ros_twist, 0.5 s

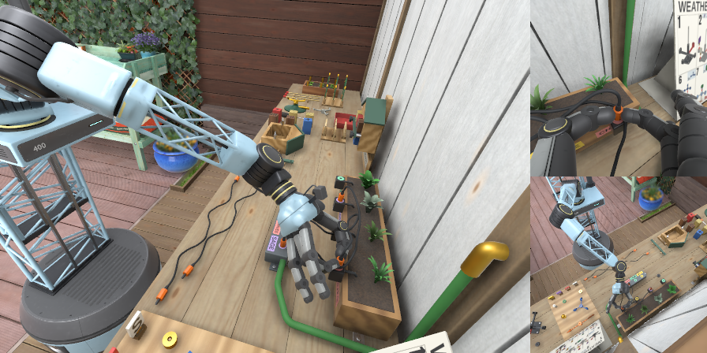R 1086 -113 133, 79 -39 -47, -45 -89 -3, 7, tips 0 -17 159, 30 95 177, 0 14 162, -30 94 176. Camera 1020 -504 586, -23 79 -56, 95 31 5

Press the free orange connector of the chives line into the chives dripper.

twist: {linear: {x: 0.000, y: 0.000, z: -0.006}, angular: {x: 0.00, y: 0.00, z: 0.00}}
gripper: {position: 0.000}
thumb: {thumb_x: 0.000, thumb_y: 0.000, thumb_z: 0.000}
index: {index_x: 0.000, index_y: 0.000, index_z: 0.000}
middle: {middle_x: 0.000, middle_y: 0.000, middle_z: 0.000}
ring: {ring_x: 0.000, ring_y: 0.000, ring_z: 0.000}
